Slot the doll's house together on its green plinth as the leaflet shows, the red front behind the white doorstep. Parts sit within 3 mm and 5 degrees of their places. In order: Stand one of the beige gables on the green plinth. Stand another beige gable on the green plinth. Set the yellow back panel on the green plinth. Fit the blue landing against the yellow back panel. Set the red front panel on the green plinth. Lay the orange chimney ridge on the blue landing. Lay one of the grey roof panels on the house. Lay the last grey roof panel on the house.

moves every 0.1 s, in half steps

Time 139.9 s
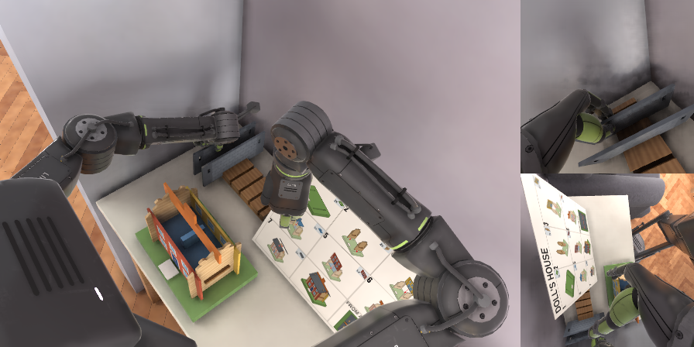C554 R526656357508573568491568427096t515488623i524606624m507606625r490540566l479539559e572624295 L487721433515599507563496422001t515462624i524445625m506446625r490460561l479460555e430651373

L498466499503500503500
L498468499r500499497l500499498
L497480497502500501500
hold
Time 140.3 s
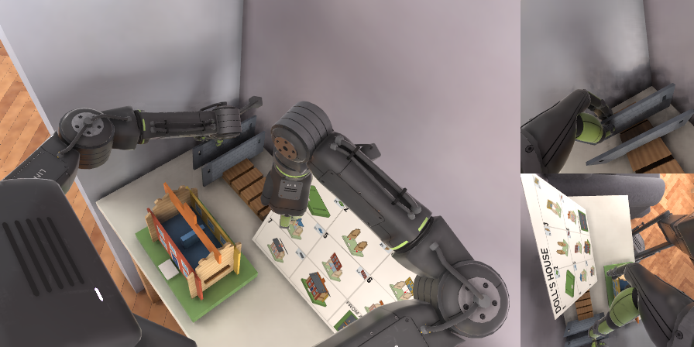C554 R526656357508573568491568427096t515488623i524606624m507606625r490540566l479539559e572624295 L487715433513599510563499422001t515462624i524445625m507445626r490459558l479459553e430648373

L496496499r500499499l500499498
hold
hold
Lr499499499
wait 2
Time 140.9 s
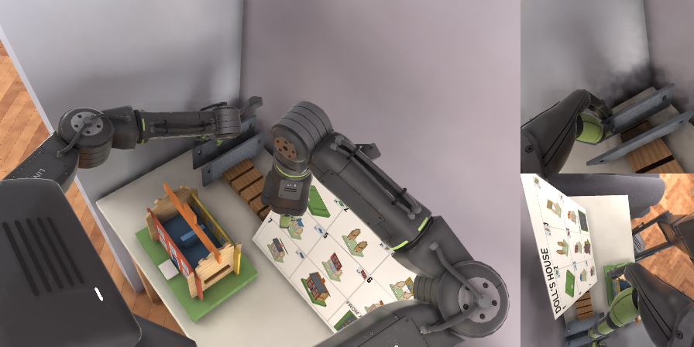C554 R526656357508573568491568427096t515488623i524606624m507606625r490540566l479539559e572624295 L487714433513599510563500422001t515462624i524445625m507445626r490458556l478458551e430648373

hold
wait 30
R479504513515500498500 L497450495498504499500
R464510529528500496500 L496402493496508499500e475444513
R457512533533500495500 L493384489493514496500e463428512
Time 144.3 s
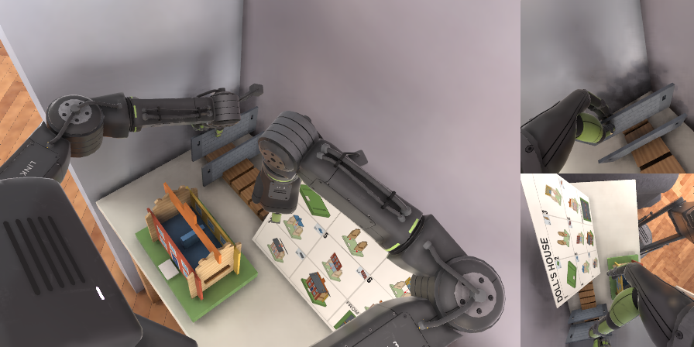C554 R522657361510563577492577437096t515488623i524606624m507606625r490540566l479539559e571625296 L487701432514599508560498420001t515462624i524445625m507445626r490458556l478458551e426642375

R456512535533500495500 L490388484491520495500
R456512535532500497500 L491388483491522495500
R458512535532500497500 L491390483490522497500
R458512535533500495500 L493388483489522496500
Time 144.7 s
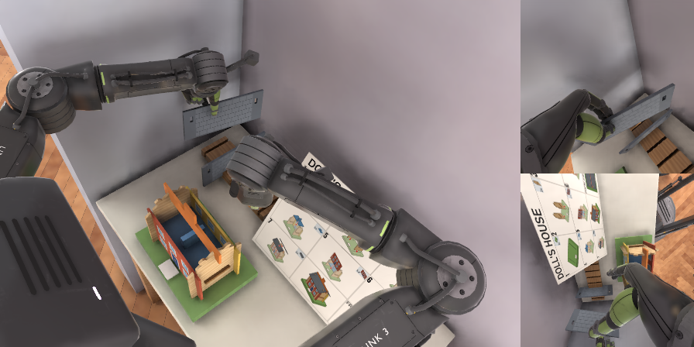C554 R513660370512542590495591458096t515488623i524606624m507606625r490540566l479539559e568627301 L485677428517599498545490411001t515462624i524445625m507446626r490458556l478458551e417628376

R463512531530500497500 L494394479489522496500e477450493
R476506518519498500500 L500408466489524495500e480452492
R491500503 L510424453489526495500
L522448434489530495500
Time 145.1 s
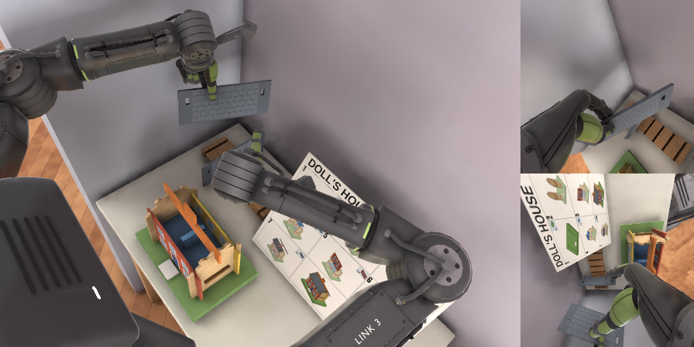C554 R509661374512531594496595469096t515488623i524606624m507606625r490540566l479539559e566629305 L486659419519597486527482405001t515462624i524445625m507446626r490458556l478458551e412618375

L532466416487532494500
L536480411485532495500
L540488410485532495500
L542494419487530494500
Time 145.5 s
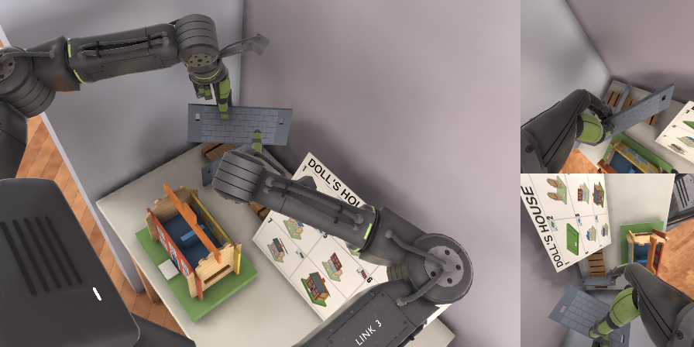C554 R509661374511531594496595469096t515488623i524606624m507606625r490540566l479539559e566629305 L494655399516595472502471404001t515462624i524445625m507446626r490458556l478458551e411617375

L538496432489526495500t500487496r500499499
L536498444491520495500e520502498
L532500456492516498500e522502496
L518500474494510498500e515504498
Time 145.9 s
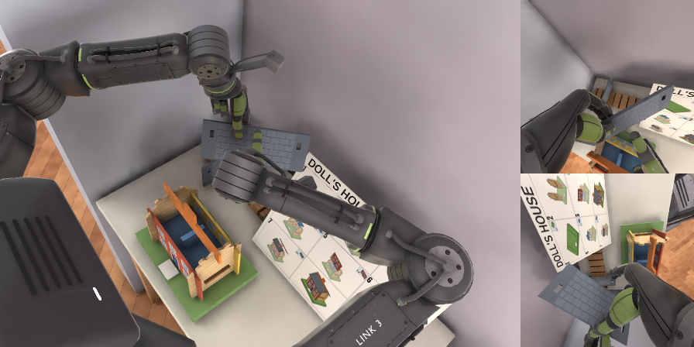C554 R509661374511531594496595469096t515488623i524606624m507606625r490540566l479539559e566629305 L502655387514592464487465407001t515462625i524445625m507446626r490457556l478458551e415618374

L505500491e506502500
hold
hold
hold
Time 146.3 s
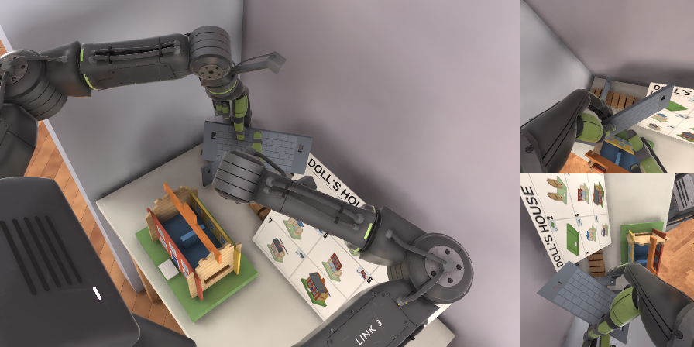C554 R509661374511531594496595469096t515488623i524606624m507606625r490540566l479539559e566629305 L502655387514592463487465407001t515462625i524445625m507446626r490457556l478458551e416618374

hold
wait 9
R503506518499500502500
R507514538499500504500
R507516540
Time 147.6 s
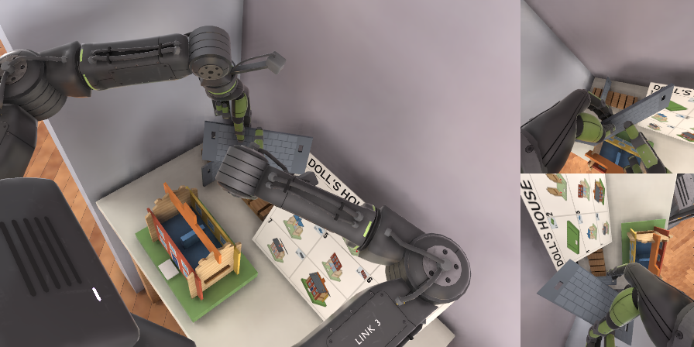C554 R510663378511532594494595468096t515488623i524606624m507606625r490540566l479539559e566631306 L502655387514592463487465407001t515462625i524445625m507446626r490457556l478458551e416618374

R503510532
R500506521
R497500510t500510501i500495501m500494500
R499494504
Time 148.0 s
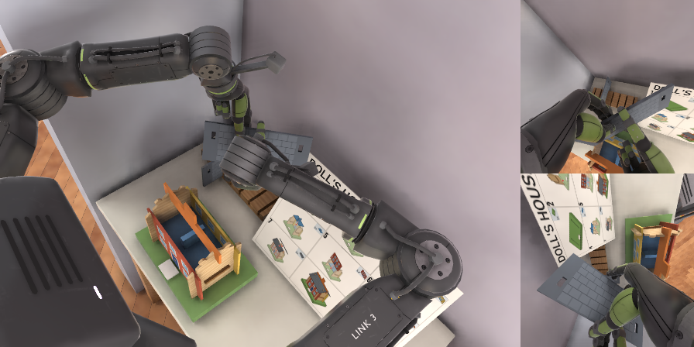C554 R511665384511532594494595468096t515490623i524604625m506605625r490540566l479539559e565632308 L502656387514592463487465407001t515462625i524445625m507446626r490457556l478458551e416618374

R499490502t500509501i500494500m500494500
Rt500500501i500495500m500494500
Ri500499500m500494500
Rt501505501i500498501m500499501
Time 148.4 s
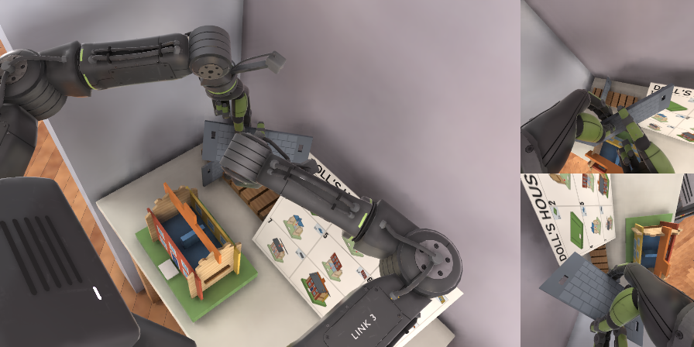C554 R511664384511532594494595468088t515495625i524599625m507598625r490540566l479539559e565632308 L502655387514592463487465407001t515462625i524445625m507446626r490457556l478458551e416618374

R497498497t500512501i500495501m500498501r500500499l500500499
R497500497t500516500i499492501m500495500r500500497l501500497
Rt500515501i499491502m500492500
Rt500514501r500500497l501500497
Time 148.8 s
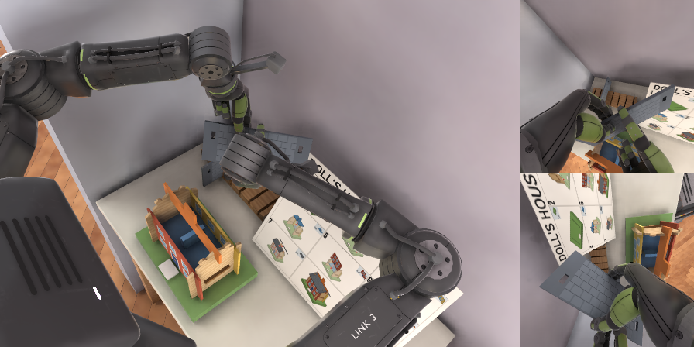C554 R511664384511532594494595468084t515498624i524599625m507597625r490540563l479539557e565632308 L502656387514592463487465407001t514462625i524445625m507446626r490457556l478458551e416618374

Rr500500497
Ri500492501m500494500r500500497l500500498
hold
Rt499515501m500495500r500500497l500500498
hold
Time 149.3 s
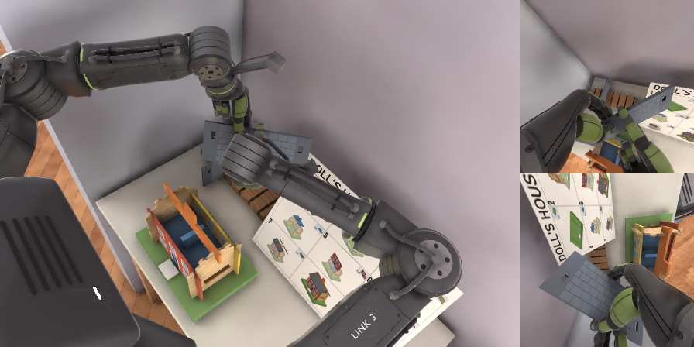C554 R511664384511532594494595468084t515498624i524598625m507597626r491540559l479539554e565632308 L502656387514592463487465407001t514462625i524445625m507446626r490457556l478458551e416618374

R499498498r500501498l500501498
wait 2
Rr499501499l500501499
Lt500493498i499503499m500504498
L498496499t500499500i500501500m500501500
Rr500501499l500501499 Lt500502500i500498500m500498500
Lt500504500i500496500m500496500
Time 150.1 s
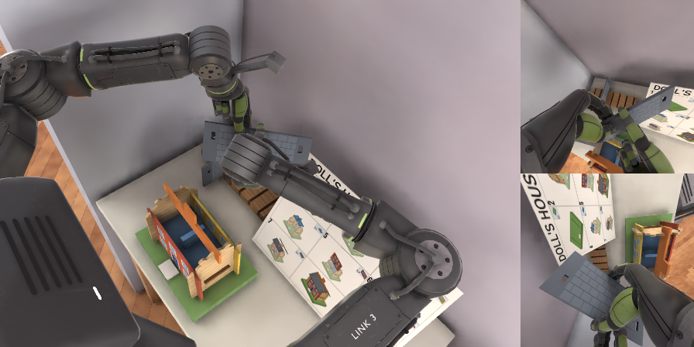C554 R511664384511532594494595468084t515498624i524598625m507597625r490541556l478542551e565632308 L502655387514592463487465407004t514464625i524444625m507445626r490457556l478458551e416618374

Lt500509499i501489500m500489499r500501502l500501501
Lt501508499i500492500m500491499r500503503l501502505
Lt501504500r500502506l500501504
Rt502514501r500501500 Lr500501504l501502504
